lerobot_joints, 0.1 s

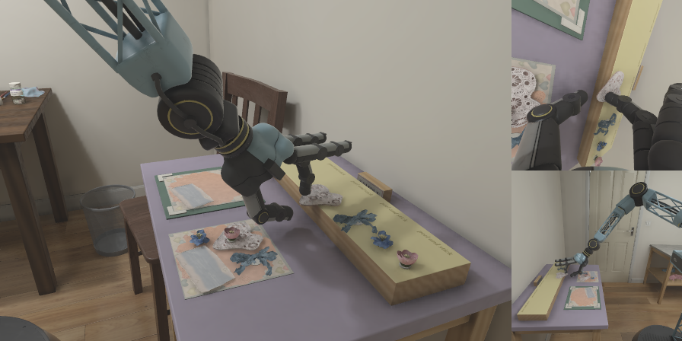R joints 45 61 39 105 -22 -4 -37, 837 -73 56, 58 33 -74, 65 36 67, 30, tips 0 -28 176, 30 122 159, 0 25 178, -30 124 158. Torso joints 556. Base. Camera 708 -638 373, 10 90 -42, 99 -10 1
{"j1.pos": 44.8, "j2.pos": 61.1, "j3.pos": 39.5, "j4.pos": 105.5, "j5.pos": -21.7, "j6.pos": -4.3, "j7.pos": -37.5, "grip.pos": 20, "thumb_x.pos": 0.0, "thumb_y.pos": -28.1, "thumb_z.pos": 175.6, "index_x.pos": 30.3, "index_y.pos": 122.0, "index_z.pos": 159.4, "middle_x.pos": 0.0, "middle_y.pos": 25.3, "middle_z.pos": 177.8, "ring_x.pos": -30.3, "ring_y.pos": 123.9, "ring_z.pos": 157.8, "t1.pos": 556.3, "forward.pos": 0.0, "left.pos": 0.0, "turn_left.pos": 0.0}

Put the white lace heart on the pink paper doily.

{"j1.pos": 42.5, "j2.pos": 62.1, "j3.pos": 38.6, "j4.pos": 103.0, "j5.pos": -21.2, "j6.pos": -4.2, "j7.pos": -37.1, "grip.pos": 20, "thumb_x.pos": 0.0, "thumb_y.pos": -27.8, "thumb_z.pos": 175.8, "index_x.pos": 30.3, "index_y.pos": 125.9, "index_z.pos": 155.5, "middle_x.pos": 0.0, "middle_y.pos": 25.4, "middle_z.pos": 177.7, "ring_x.pos": -30.3, "ring_y.pos": 125.2, "ring_z.pos": 157.3, "t1.pos": 556.4, "forward.pos": 0.0, "left.pos": 0.0, "turn_left.pos": 0.0}
